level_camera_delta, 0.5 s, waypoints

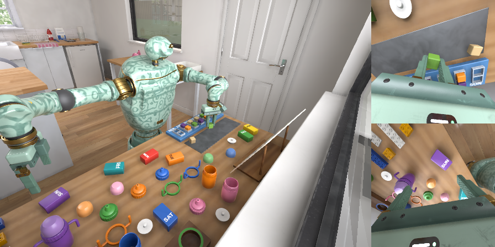R -424 429 389, 1 100 0, -35 0 94, 110. L 162 528 883, 1 100 0, -95 1 -32, 27. Base. Camera 1411, 2 51 86, 100 -4 0

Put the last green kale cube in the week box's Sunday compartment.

R500500500 L370500500500462501494 B500500500
